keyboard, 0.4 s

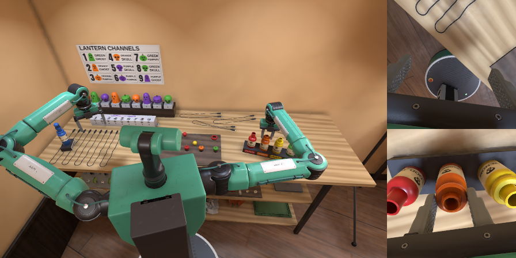R 430 873 932, 0 100 -1, 98 0 -22, 43. L -564 707 868, 0 100 0, 87 0 50, 110. Base. Camera 1010, -2 65 76, 100 2 0

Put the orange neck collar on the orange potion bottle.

R> a1 f9 x10
